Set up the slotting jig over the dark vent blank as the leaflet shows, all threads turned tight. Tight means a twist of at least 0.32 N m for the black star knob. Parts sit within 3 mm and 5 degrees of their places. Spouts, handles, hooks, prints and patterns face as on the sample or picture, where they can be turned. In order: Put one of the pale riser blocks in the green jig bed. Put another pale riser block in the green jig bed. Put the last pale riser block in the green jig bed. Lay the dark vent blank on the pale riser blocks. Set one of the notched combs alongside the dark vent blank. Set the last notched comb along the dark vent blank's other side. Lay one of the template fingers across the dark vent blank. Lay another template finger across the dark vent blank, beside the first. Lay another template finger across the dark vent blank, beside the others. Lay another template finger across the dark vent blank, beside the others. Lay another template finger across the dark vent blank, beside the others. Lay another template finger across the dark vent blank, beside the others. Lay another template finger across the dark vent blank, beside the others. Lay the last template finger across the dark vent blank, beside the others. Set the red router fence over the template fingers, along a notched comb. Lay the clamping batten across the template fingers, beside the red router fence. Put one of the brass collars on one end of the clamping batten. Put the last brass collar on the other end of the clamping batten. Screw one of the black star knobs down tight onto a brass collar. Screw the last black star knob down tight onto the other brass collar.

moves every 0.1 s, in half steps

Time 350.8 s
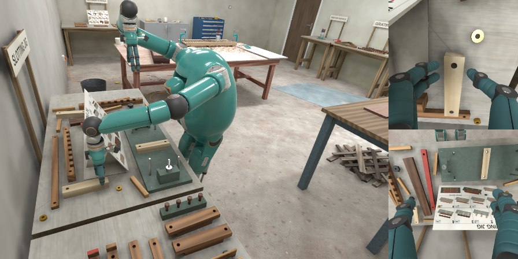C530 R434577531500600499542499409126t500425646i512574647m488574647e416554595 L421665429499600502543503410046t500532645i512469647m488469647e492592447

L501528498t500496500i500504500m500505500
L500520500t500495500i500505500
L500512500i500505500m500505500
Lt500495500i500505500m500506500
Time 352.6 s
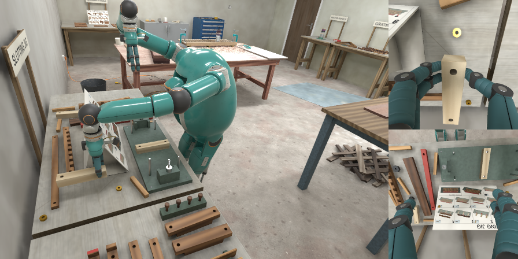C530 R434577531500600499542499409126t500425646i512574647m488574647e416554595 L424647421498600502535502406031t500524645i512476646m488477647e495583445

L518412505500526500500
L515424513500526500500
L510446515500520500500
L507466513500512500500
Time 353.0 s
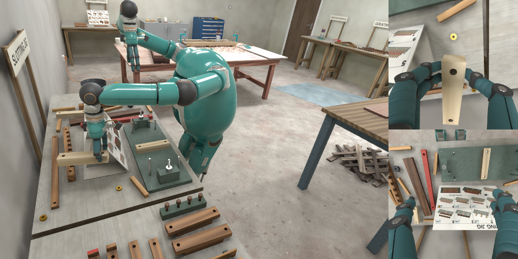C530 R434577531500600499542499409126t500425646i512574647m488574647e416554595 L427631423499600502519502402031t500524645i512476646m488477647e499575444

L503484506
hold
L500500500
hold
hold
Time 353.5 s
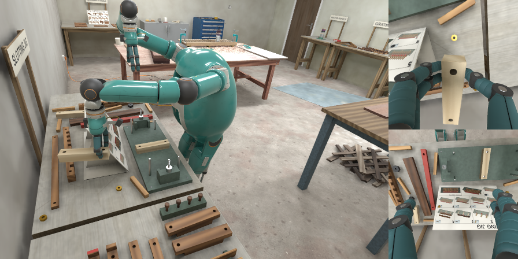C530 R434577531500600499542499409126t500425646i512574647m488574647e416554595 L427629424499600502515502401031t500524645i512476646m488477647e500574443

B498497505
B495491514
B492485524
B489479534
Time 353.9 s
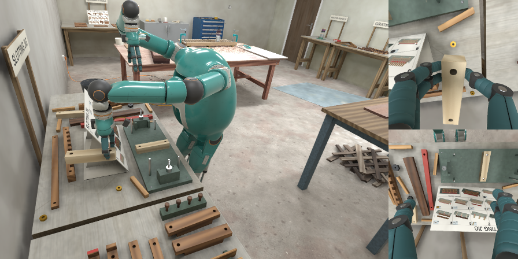C530 R437577532500600499547499412126t500425646i512574647m488574647e415554595 L435629424499600502521502402031t500524645i512476646m488477647e505574447

B486474542
B484470549
B483467554
B482465557
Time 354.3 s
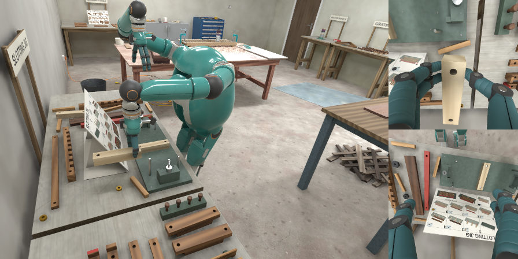C530 R444577535500600499560499420126t500425646i512574647m488574647e413554594 L459629429498600502535502406031t500524645i512476646m488477647e524574460

L499498502500502500500 B481464559
B481463560
B482464558
B483467554
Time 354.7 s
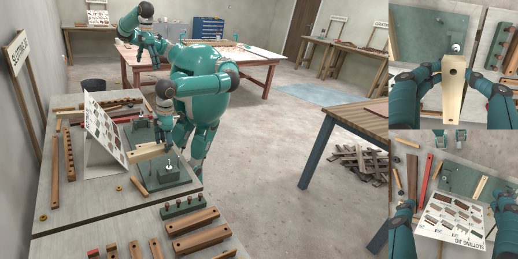C530 R452577541500600499573499431126t500425646i512574647m488574647e411554593 L485628439498600502550502414031t500524645i512476646m488477647e543574481

B485470549
B487474543
B489479535
B491485525
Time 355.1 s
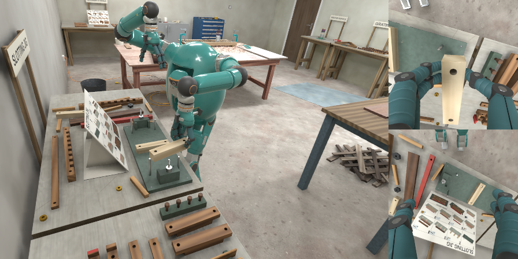C530 R455577544500600499580499440126t500425646i512574647m488574647e409554592 L500628447498600501560502420031t500524645i512476646m488477647e555574498

B495491515
hold
hold
hold
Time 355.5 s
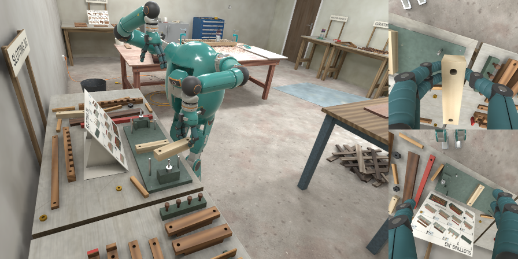C530 R456577545500600499582499442126t500425646i512574647m488574647e409554592 L504629448498600502562502421031t500524645i512476646m488477647e557574502

hold
hold
hold
hold
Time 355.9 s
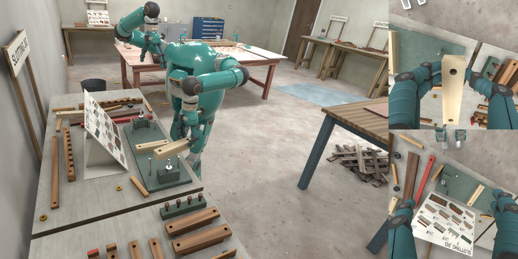C530 R457577545500600499582499442126t500425646i512574647m488574647e409554592 L504628449498600501562502421031t500524645i512476646m488477647e557574501

hold
L495504508500506500500
L489512516500512500500
L479524527500520500500
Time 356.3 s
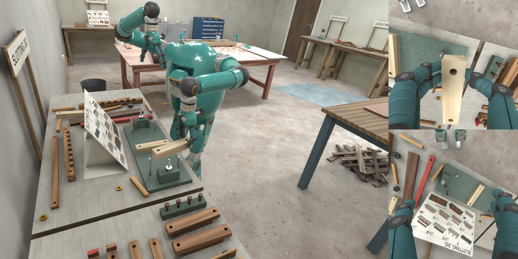C530 R457577545500600499582499442126t500425646i512574647m488574647e409554592 L502631451498600502557502418031t500524645i512476646m488477647e557574501

L469534535500526500500
L466540537500526500500
L472538531500520500500
L481526519501512502500
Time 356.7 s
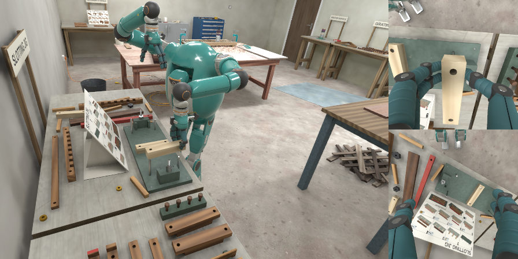C530 R456577545500600499582499442126t500425646i512574647m488574647e409554592 L496638457499600502543502410031t500524645i512476646m488477647e557578501

L491514508
L497506502
L498502501498500501500
hold
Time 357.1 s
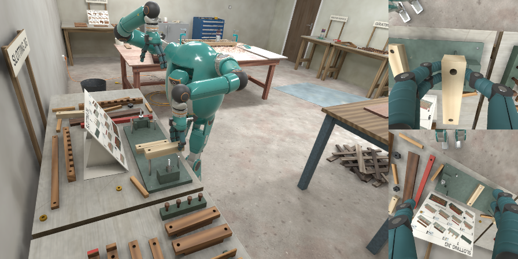C530 R457577545500600499582499442126t500425646i512574647m488574647e409554592 L495640458499600502541502409031t500524645i512476646m488477647e557579501

hold
L502502499
L502506496
L503510493500502500500
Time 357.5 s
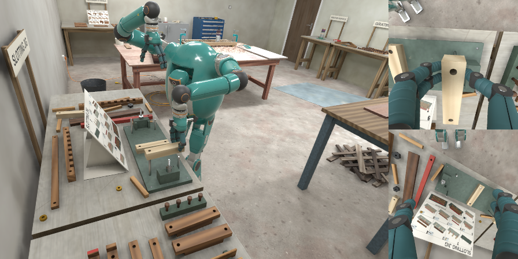C530 R457577545500600499582499442126t500425646i512574647m488574647e409554592 L495641458499600502541502409031t500524645i512476646m488477647e557579501

L501512495
L501514497
L502514499
L502516499
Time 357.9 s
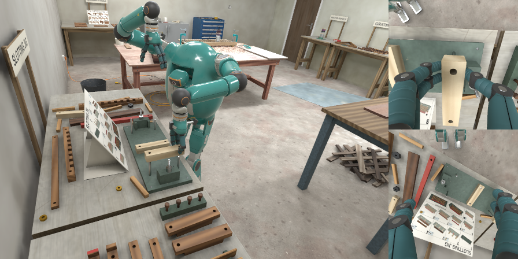C530 R456577545500600499582499442126t500425646i512574647m488574647e409554592 L495644457499600502540502409031t500524645i512476646m488477647e556581501

L500518500
L500520500
L500522500
L503526501
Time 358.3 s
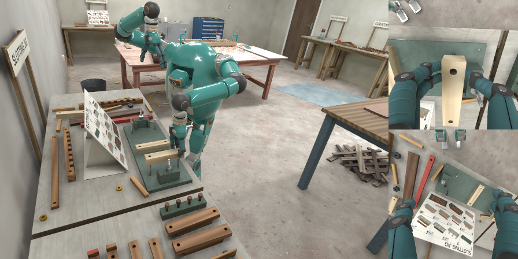C530 R456577545500600499582499442126t500425646i512574647m488574647e409554592 L495649457499600502540502409031t500524645i512476646m488477647e556583501

L503530501
L500534500
L500538500
L501540502
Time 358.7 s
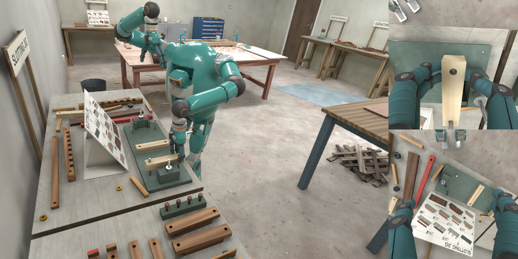C530 R456577545500600499582499442126t500425646i512574647m488574647e409554592 L495657457499600502541502409031t500524645i512476646m488477647e556586501

L503540501
L502538499
L500536500
L501526502
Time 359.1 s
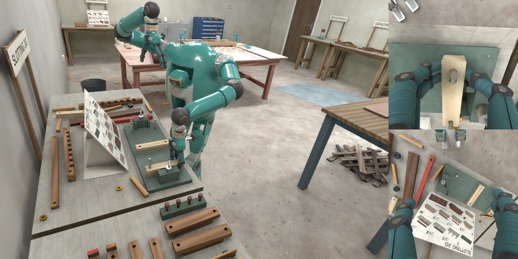C530 R456577545500600499582499442126t500425646i512574647m488574647e409554592 L495665457499600502541502409031t500524645i512476646m488477647e555590501

L503514501
hold
hold
hold
E491498
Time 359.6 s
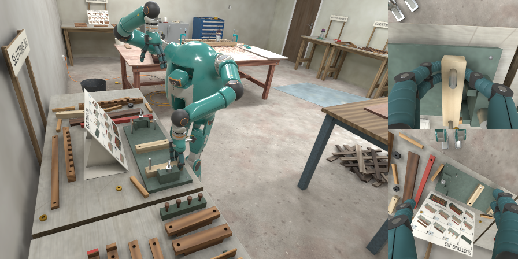C530 R456577545500600499582499442126t500425646i512574647m488574647e409554592 L495666457498600502541502409031t500524645i512476646m488477647e555591501

E467494
E435488
E408482
E399480
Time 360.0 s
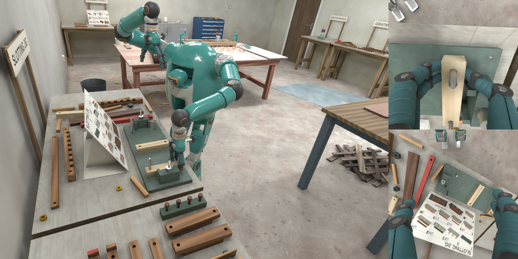C530 R456577545500600499582499442126t500425646i512574647m488574647e409554592 L495666457498600502541502409031t500524645i512476646m488477647e555591501

L501500501 E412483
E443489
hold
hold
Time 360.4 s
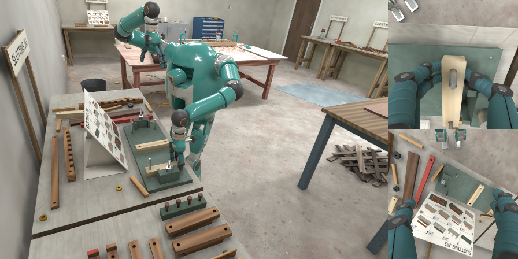C530 R456577545500600499582499442126t500425646i512574647m488574647e409554592 L495666457498600502541502409031t500524645i512476646m488477647e555591501

hold
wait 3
R497502501t500504500i500496500m500496500 L502500501t500475490i500520493m500521492
R492506502500502500500t500512500i500488500m500488500e492492511 Lt500491497i500507498m500508498
R476520507500508500500e475484530 Lt500501500i500499500m500499500
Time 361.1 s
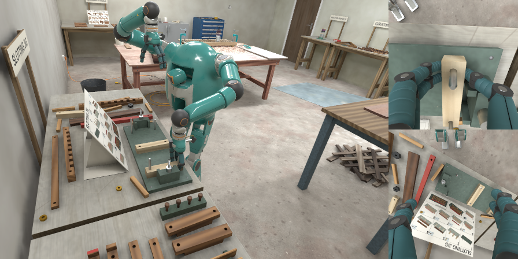C530 R456578545500600499581499442122t500429646i512569647m488569647e408553593 L495666457498600502541502409031t500525645i512476646m488476647e555592501

R458534511500514500500t500510499i500489499m500489499e462484545 Lt500502500i500498500m500498500
R439554517500518500500t500507499i500490499m500490499e451488560 L500494500t500503500i500497500m500497500
R428564520500520500500t500506500i500489500m500489500e448490570 L500484500t500503500i500496500m500496500
R420572522500522500500t500506500i500488500m500488500e447510564 L500464504t500505500i500495500m500494500
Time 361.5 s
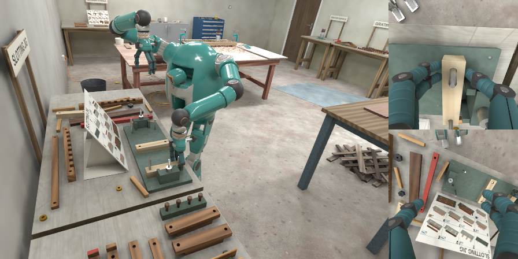C530 R444589548500600499573499432097t500441645i512555646m488555646e399550605 L495665457499600502541502409038t500528645i512473646m488473647e555591501

R418574521500522500500t500506500i500487500m500487500e447530555 L503444511500504500500
R418574521500522500500t500507500i500488500m500488500e451538553 L507426524500510500500m500497500
R418572521500522500500t500508500i500488500m500488500 L512420545500516500500t500501501
R420570522500520500500t500509500i500488500m500488500 L519426565500524500500
